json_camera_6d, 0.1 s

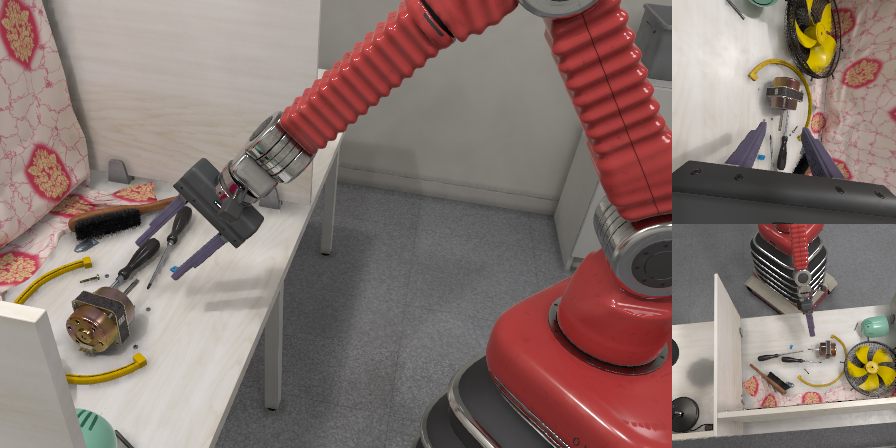R -272 48 920, -72 56 41, -67 -71 -21, 64. Camera 715, 7 -82 -57
{"arm": {"position": [-0.272, 0.048, 0.920], "rotation": [-0.169, 0.428, -0.888, -0.674, -0.708, -0.213], "gripper": 0.064}}

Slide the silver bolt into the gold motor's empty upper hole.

{"done": true}
